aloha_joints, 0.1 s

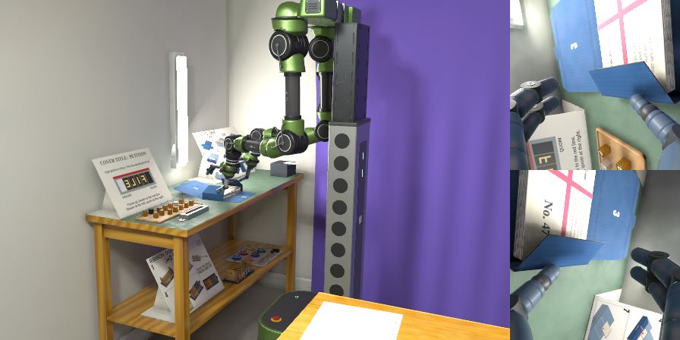R joints -5 -10 100 4 -78 -20, 512 -138 91, 71 33 -62, 56 27 79, 79, tips 0 -49 145, 12 48 147, -12 48 147. L joints -21 -10 100 -1 -78 2, 501 67 91, 75 -25 -62, -58 20 -79, 79, tips 0 49 145, 12 -48 147, -12 -48 147. Torso joints 718. Base. Camera -692 2249 618, 40 -90 -19, -91 -41 1
[-0.362, -0.174, 1.739, -0.010, -1.355, 0.033, 0.63, 0.000, 0.049, 0.145, 0.012, -0.048, 0.147, -0.012, -0.048, 0.147, -0.091, -0.180, 1.747, 0.065, -1.368, -0.353, 0.63, 0.000, -0.049, 0.145, 0.012, 0.048, 0.147, -0.012, 0.048, 0.147, 0.718, 0.000, 0.000, 0.000]

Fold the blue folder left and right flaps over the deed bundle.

[-0.405, -0.155, 1.708, -0.018, -1.343, 0.077, 0.64, 0.000, 0.049, 0.145, 0.012, -0.048, 0.147, -0.012, -0.048, 0.147, -0.147, -0.175, 1.731, 0.056, -1.355, -0.297, 0.63, 0.000, -0.050, 0.145, 0.012, 0.048, 0.147, -0.012, 0.048, 0.147, 0.718, 0.000, 0.000, 0.000]
